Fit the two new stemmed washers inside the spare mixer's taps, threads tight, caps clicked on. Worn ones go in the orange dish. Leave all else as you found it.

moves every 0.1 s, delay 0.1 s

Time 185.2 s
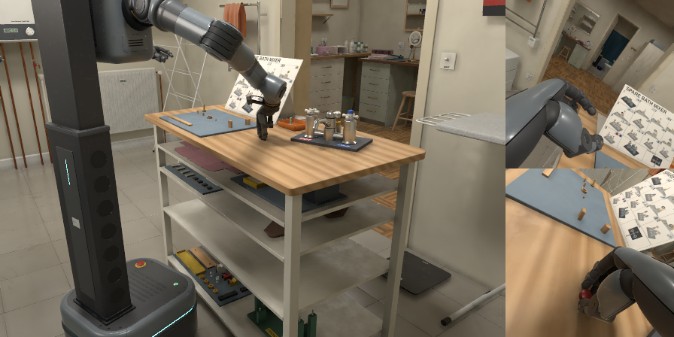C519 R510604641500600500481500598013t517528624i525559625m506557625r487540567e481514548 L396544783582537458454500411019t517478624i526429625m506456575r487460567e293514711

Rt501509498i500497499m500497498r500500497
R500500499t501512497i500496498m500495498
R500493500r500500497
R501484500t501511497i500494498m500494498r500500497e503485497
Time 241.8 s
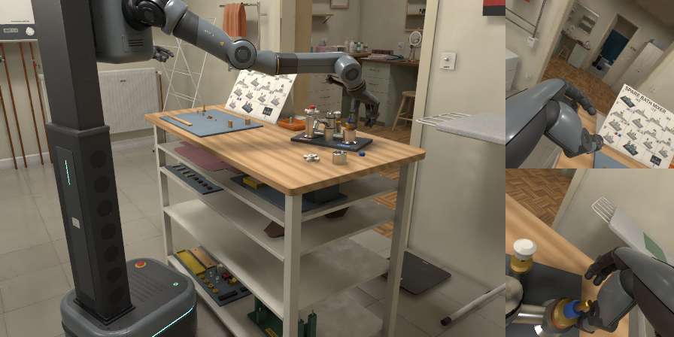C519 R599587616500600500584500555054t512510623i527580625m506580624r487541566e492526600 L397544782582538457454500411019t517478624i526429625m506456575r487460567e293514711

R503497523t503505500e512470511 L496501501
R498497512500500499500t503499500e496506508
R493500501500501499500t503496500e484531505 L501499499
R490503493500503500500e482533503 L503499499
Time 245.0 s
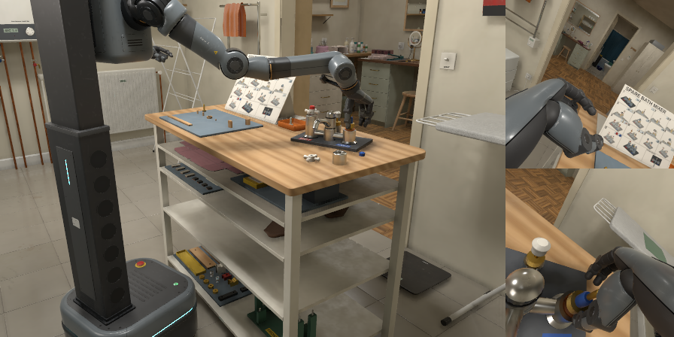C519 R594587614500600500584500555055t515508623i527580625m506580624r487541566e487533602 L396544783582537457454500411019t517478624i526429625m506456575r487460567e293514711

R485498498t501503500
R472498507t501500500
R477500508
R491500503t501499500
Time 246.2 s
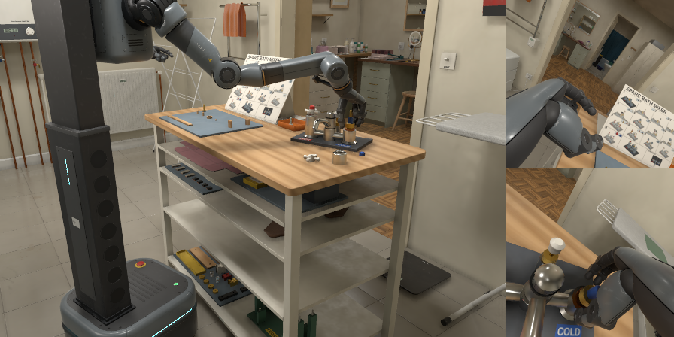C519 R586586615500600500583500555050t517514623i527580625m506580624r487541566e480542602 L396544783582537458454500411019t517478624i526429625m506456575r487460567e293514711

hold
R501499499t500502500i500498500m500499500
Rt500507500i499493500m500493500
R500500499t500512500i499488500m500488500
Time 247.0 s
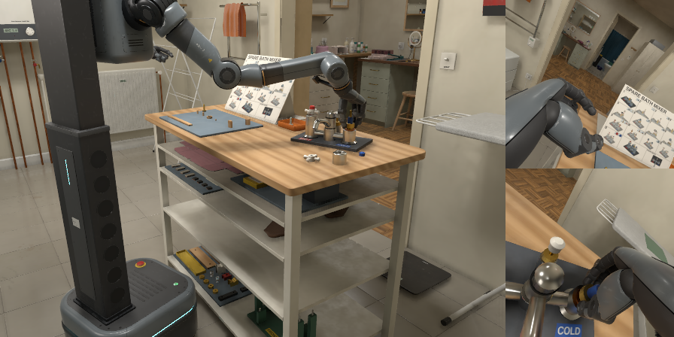C519 R586586615500600500583500555024t517526624i525565625m506566625r487541566e480542602 L396544783582537458454500411019t517478624i526429625m506456575r487460567e293514711

Rt501503499i500498499m500498499
Rt501509498i500496499m500496498r500500497
Rt501513496i500495498m500494497
Rt501512497r500500497
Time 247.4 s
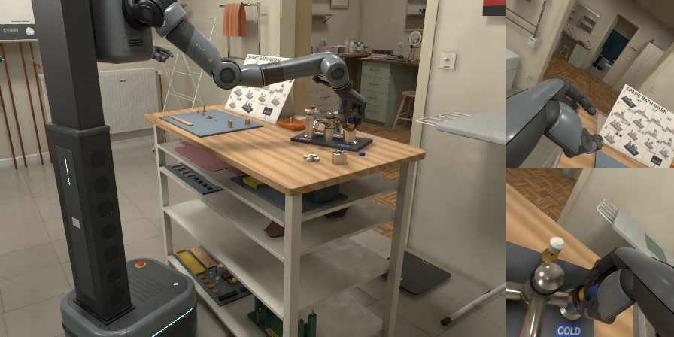C519 R586586615500600500583500555022t517526623i525564624m506566624r487541564e480542602 L396544783582537458454500411019t517478624i526429625m506456575r487460567e293514711

Rt501513497i499493499m500493498r500500497
R501499500r500500497
Rr500500497
R501500500t501511497i500495498m500494498r500500497
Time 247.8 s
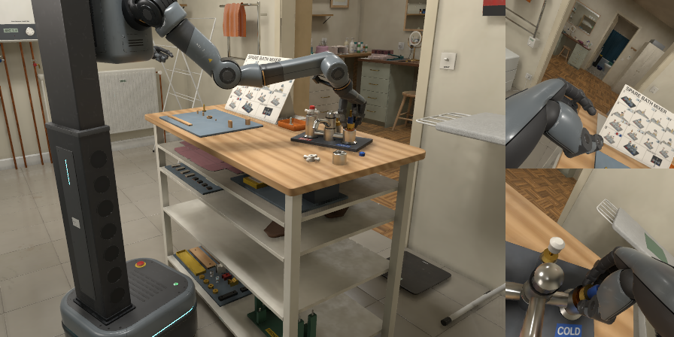C519 R587586615500600500583500555022t517526623i525563625m506566624r487541561e480542602 L396544783582537458454500411019t517478624i526429625m506456575r487460567e293514711

Rt501509498i500496499m500495499
Ri500497499r500501498
Rt501510498m500496499r500501498
R500496500t501511498i500496499
R500488500
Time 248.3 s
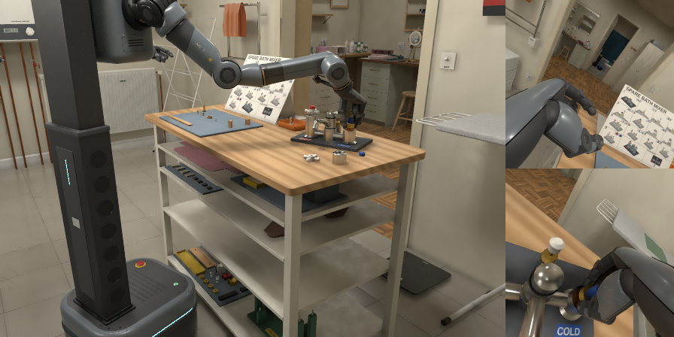C519 R587586615500600500583500555022t517526624i525563625m506565625r487541558e480542602 L396544783582537458454500411019t517478624i526429625m506456575r487460567e293514711

R501480500m500495498r500501499
R500475500
R497478493t501511497i500495498
R492488481t501513496i500494498m500493497e496504496
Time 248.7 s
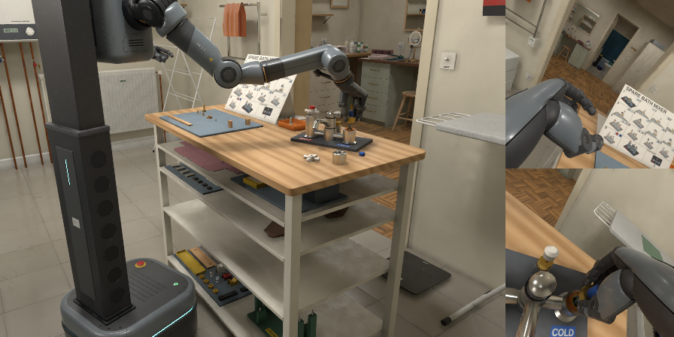C519 R587579615500600500583500555022t517526624i525564625m506566625r486542556e480541602 L397544783582537458454500411019t517478624i526429625m506456575r487460567e293514711

R487503469e491510491
R484516463t501513497
R483522460
R482523460
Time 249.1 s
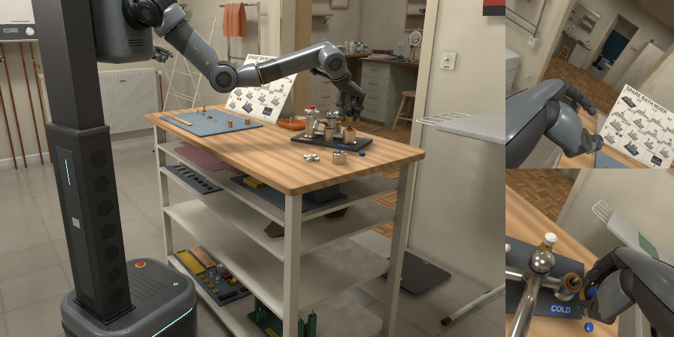C519 R581581601500600500583500555022t517526623i525564625m506565625r486543556e475547596 L396545783582537458454500411019t517478624i526429625m506456575r487460567e293514711

R484526465
R488529474
R493530485500500501500
R497530494
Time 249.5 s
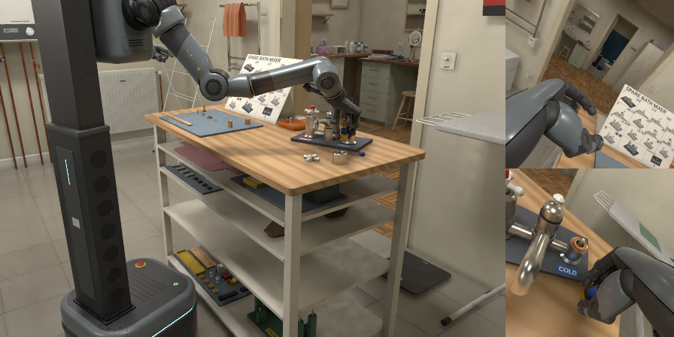C519 R575591588500600500583500555022t517527623i525564625m506565625r486543556e471550591 L396544783582537458454500411019t517478624i526429625m506456575r487460567e293514711

R499524499
R500516500
R500508500
hold
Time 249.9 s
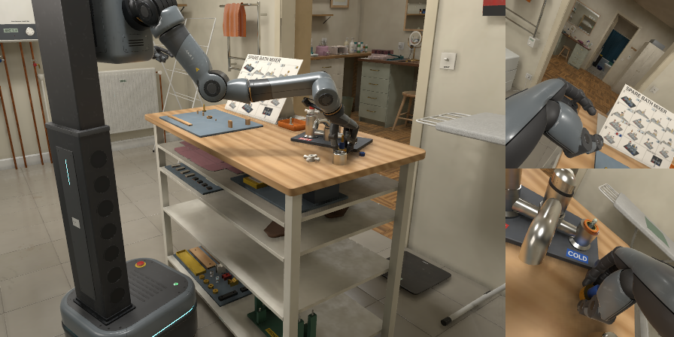C519 R575602587499600500583501555022t517527623i525564625m506565625r486543556e470550590 L397544783582537458454500411019t517478624i526429625m506456575r487460567e293514711

R499500500
hold
hold
R500501500t500507499i500497500m500496499
R500502500t500499500i500499500m500499500
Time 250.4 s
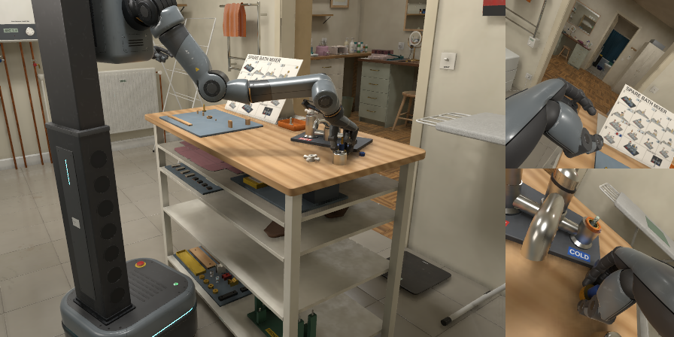C519 R574603587499600500583501555022t517527623i525564625m506565625r486543556e470550590 L396544783582537458454500411019t517478624i526429625m506456575r487460567e293514711

Ri500501500m500501500
Rt500499500i500502500m500502500
Rt500499500i500503500m500503500
R500499500t500498500i500503500m500503500
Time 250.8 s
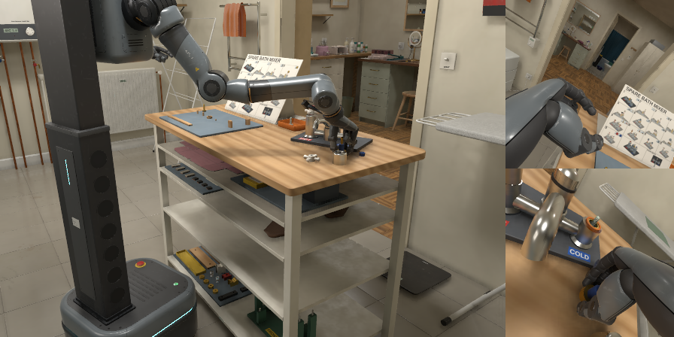C519 R574603587500600500583500555025t517524624i525565625m506567625r486543556e470550590 L396545783582537458454500411019t517478624i526429625m506456575r487460567e293514711

R500491500t500492500i501510500m500508500r500499504
R500483500t500491500i501511500m500509500r500498506
R500474500t500494500r500498507e501499504
R501467500r500499506
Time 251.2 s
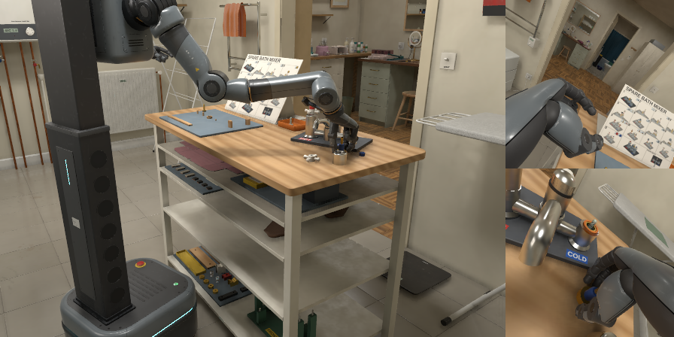C519 R574600587500600500583501555040t517518624i526574625m506574625r487541560e470550590 L396544783582537458454500411019t517478624i526429625m506456575r487460567e293514711

R502464502
R503466506
R508472519r500500501
R514480533r500500501
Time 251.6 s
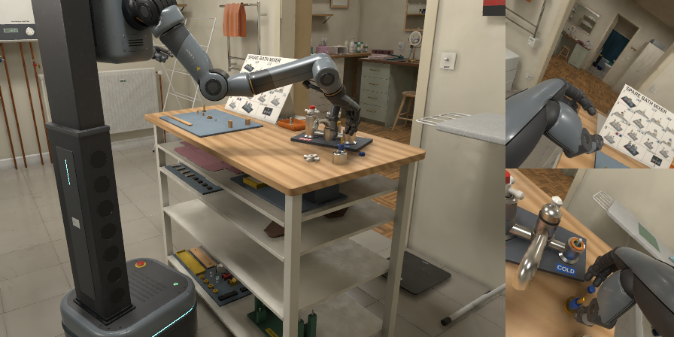C519 R575585588500600500583500555045t516516624i526578625m506578625r487540566e472549591 L396544783582537458454500411019t517478624i526429625m506456575r487460567e293514711

R517487541500500500500
R517490544
R516494541
R514498535
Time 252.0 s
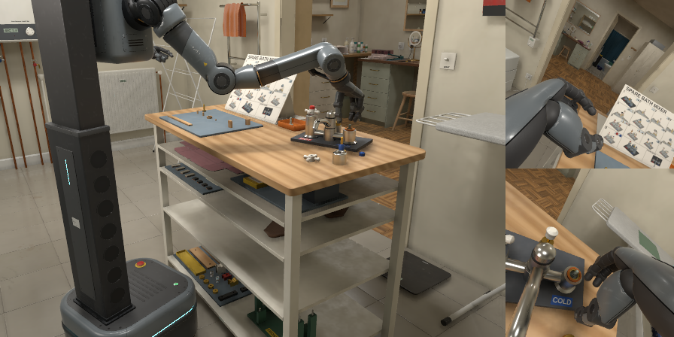C519 R582578604499600500583501555046t516516624i526578625m506578625r487540566e477545598 L397545783582537458454500411019t517478624i526429625m506456575r487460567e293514711

R509506522
R503512509
R500510502
hold
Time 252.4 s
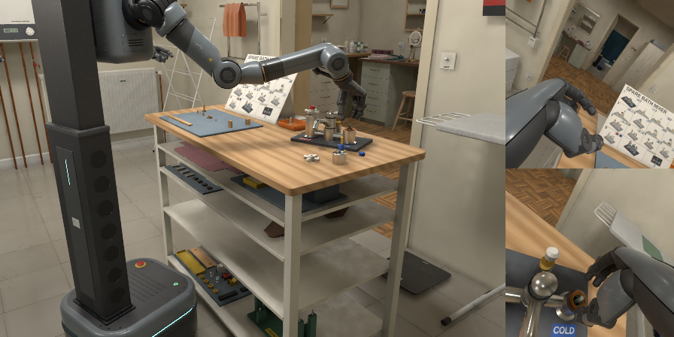C519 R586581615499600500583501555046t516516624i526578625m506578625r487540566e480542602 L396545783582537458454500411019t517478624i526429625m506456575r487460567e293514711

hold
hold
R501505499t500503500i500497500m500497500
R503510497t500505500i500495500m500495500
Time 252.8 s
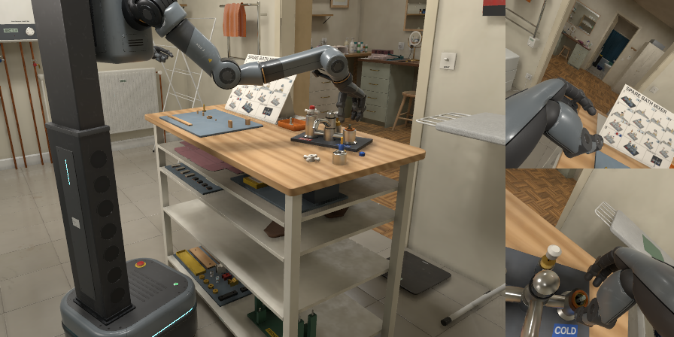C519 R586581615500600500583500555046t516516624i526578625m506578625r487540566e480542602 L396544783582537458454500411019t517478624i526429625m506456575r487460567e293514711

R503512497t500505500i499495500m500495500
R501511499t500505500i499494500m500495500
R500506500t500505500i499494500m500494500
Rt500504500i499494500m500495500
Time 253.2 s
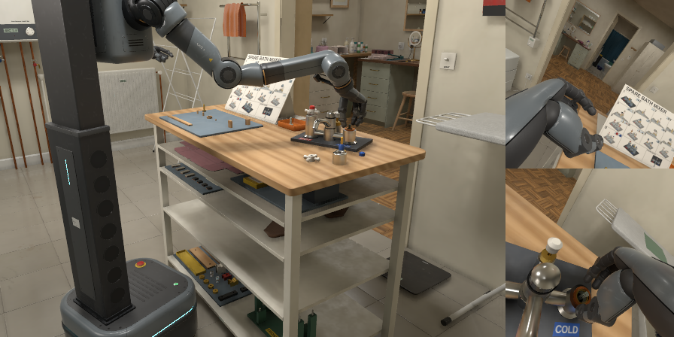C519 R587586614500600500583500555035t517521624i526572625m506572625r487540566e480542601 L397544783582537458454500411019t517478624i526429625m506456575r487460567e293514711

Rt500505500i499494500m500494500
Rt500505500i499494500m500494500
Rt500505500i499494500m500494500
Rt500505500i499494500m500494500
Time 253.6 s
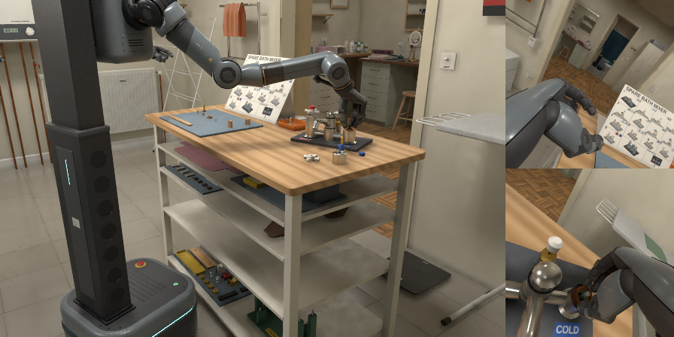C519 R587586614500600500583500555020t517527624i525563625m506564625r487540566e480542601 L396544783582537458454500411019t517478624i526429625m506456575r487460567e293514711

Rt500505500i499494500m500494500
Rt500505500i499493500m500494500
Rt500506500i499493500m500494500
Rt500506499m500494499
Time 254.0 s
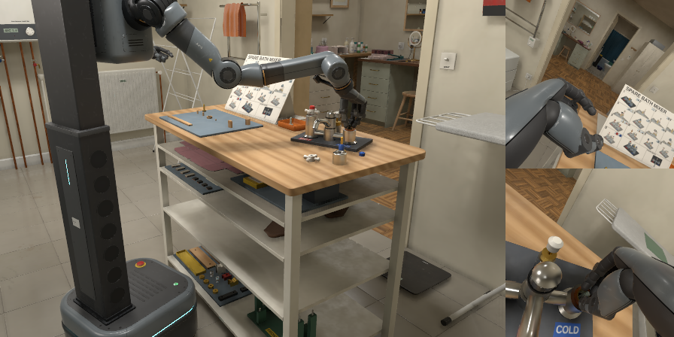C519 R587586614500600500583500555008t517532624i524557625m506557625r487540566e480542601 L396544783582537458454500411019t517478624i526429625m506456575r487460567e293514711

Rt500506500i500497499
Rt500502499i500496498m500499499
Rt501504498i500495498m500499499r500500498
Rt501504498i500496499r500500497
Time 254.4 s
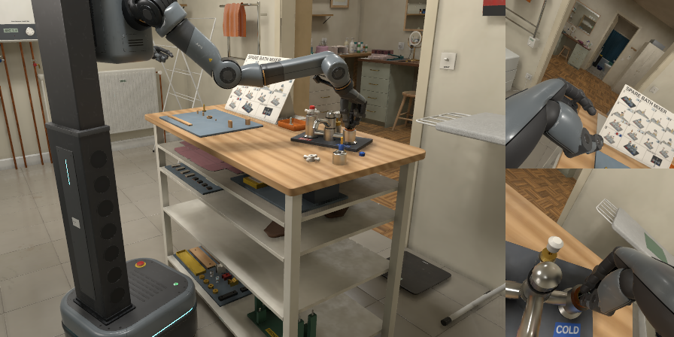C519 R587586614500600500583500555000t516536624i524552625m506553625r487540566e480542601 L396544783582537458454500411019t517478624i526429625m506456575r487460567e293514711

Rt501505499m500498500
Rr500500497
R500499500
R500491500e500499504
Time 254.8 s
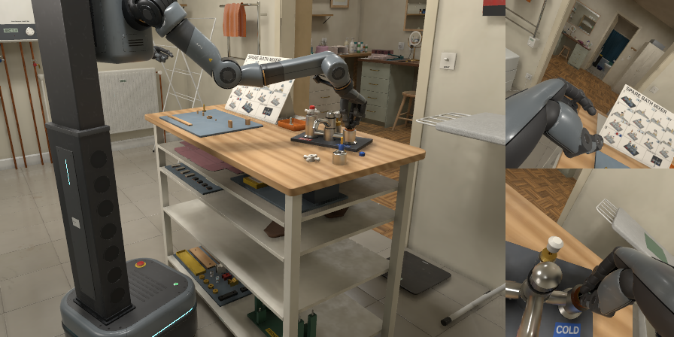C519 R587586614500600500583500555000t516536624i524551625m506552625r487540563e480542601 L396544783582537458454500411019t517478624i526429625m506456575r487460567e293514711

R500482500
R500476500
R500474500
R500472500
